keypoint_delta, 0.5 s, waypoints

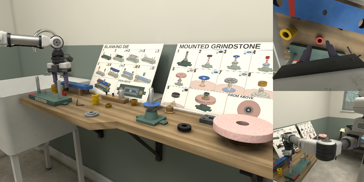R -403 218 1060, 1 100 0, 98 -1 -22, 48. Base. Camera 277, 0 23 97, 100 2 0

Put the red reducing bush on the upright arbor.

R506543498500499504500500504
